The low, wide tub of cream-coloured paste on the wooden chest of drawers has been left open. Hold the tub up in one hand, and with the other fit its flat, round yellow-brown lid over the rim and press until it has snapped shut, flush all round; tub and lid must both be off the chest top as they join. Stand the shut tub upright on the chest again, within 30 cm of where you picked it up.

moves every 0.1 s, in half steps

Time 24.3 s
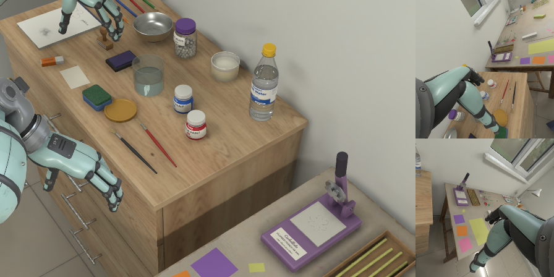C545 R451694411501600500599499487096t515488623i521606624m504606625r487607622e418657333 L441690516500600501401499513096t515512623i521394624m504394625r487393622e369695563

R496498499 L496500501
L501502504500502498500
L508506510503506497500
L521516519508512493500
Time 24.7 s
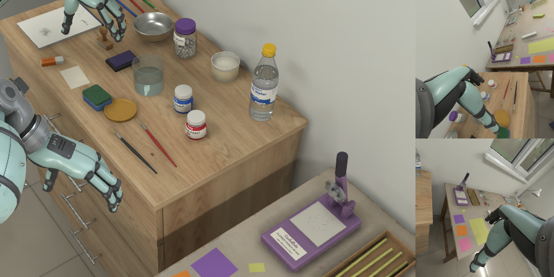C545 R451694411501600500599499487096t515488623i521606624m504606625r487607622e417657333 L443692517501600502401501516096t515512623i521394624m504394625r487393622e369696563

L537528530512518490500
L549538541515524489500
R498500502 L558544547517528485500
L561548550520530484500
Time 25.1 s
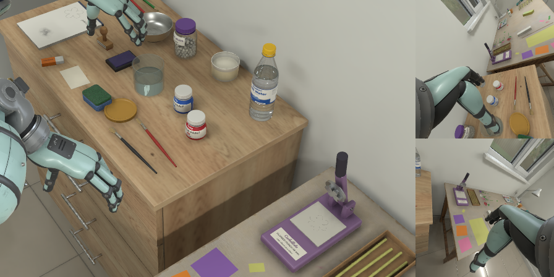C545 R451694411501600500599499487096t515488623i521606624m504606625r487607622e417657333 L454700526511599513406506534096t515512623i521394624m504394625r487393622e367702561

L561550552520530484500
L561548552520530484500
L561548550520530482500
L559548549520528482500e507478506
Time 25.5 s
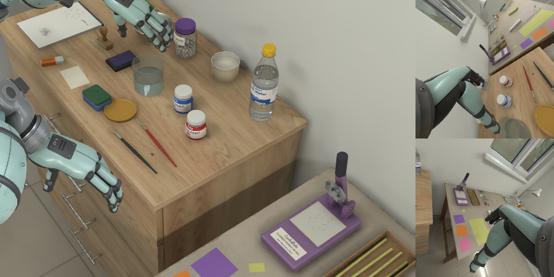C545 R451694411501600500599499487096t515488623i521606624m504606625r487607622e417657333 L468711537526594523417510555096t515512623i521394624m504394625r487393622e366706560

L559548551520530484500e515470507
L559546551520530484500e523466507
L561548550520530482500
L558546547520530484500
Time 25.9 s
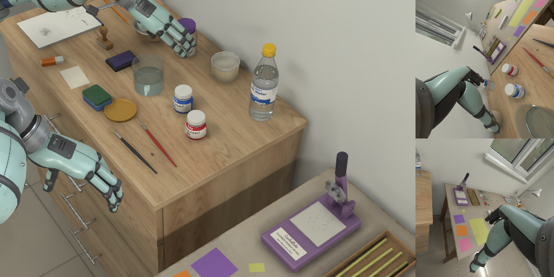C545 R451694411501600500599499487096t515488623i521606624m504606625r487607622e417657333 L483722549541586529432508573096t515512623i521394624m504394625r487393622e367704561

L552544546517528485500
L547538547517524485500e547472498
L541532548515520487500
L538526543512518490500
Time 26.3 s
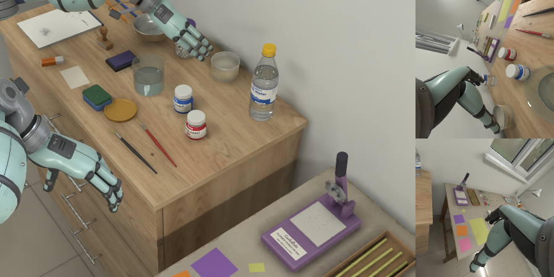C545 R451694411501600500599499487096t515488623i521606624m504606625r487607622e417657333 L494730559553579530446505584096t515512623i521394624m504394625r487393622e374699561

L542524542512518490500e577546463
L551524541513518488500
L549528537510516490500
L537518526508512493500
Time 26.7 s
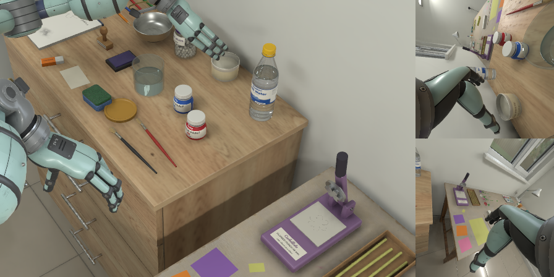C545 R451695411501600500599499487096t515488623i521606624m504606625r487607622e417657333 L506735568562573529456501590096t515512623i521394624m504394625r487393622e388706554

L519510514505508495500
hold
hold
hold
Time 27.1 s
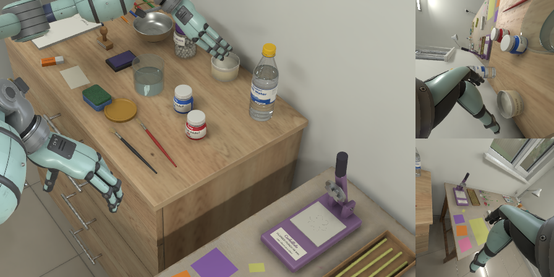C545 R451694411501600500599499487096t515488623i521606624m504606625r487607622e417657333 L508736569563572529459500591096t515512623i521394624m504394625r487393622e393707552

hold
hold
hold
hold
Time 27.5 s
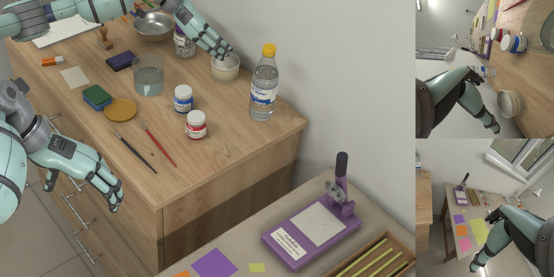C545 R451695411501600500599499487096t515488623i521606624m504606625r487607622e417657333 L508736569563572529459500591096t515512623i521394624m504394625r487393622e392708552

L490498500
L490498500
hold
hold
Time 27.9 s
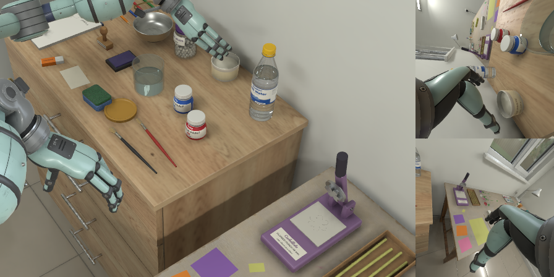C545 R451694411501600500599499487096t515488623i521606624m504606625r487607622e417657333 L508736569563572529459500591096t515512623i521394624m504394625r487393622e392707552

L496510501t500498501i500502501m500502500r500503500
L500522502t500496501m500501500
L505542503t500487503i500507502m500504501
L511556504t500499500i500501500m500502500
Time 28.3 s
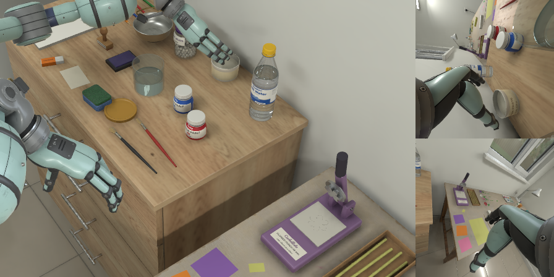C545 R451694411501600500599499487096t515488623i521606624m504606625r487607622e417657333 L509742570563572529459500591092t515504625i521399626m504396626r488396622e394709550

L515564505
L517560506498498500500
L515552505i500499500
L513542505t500501500
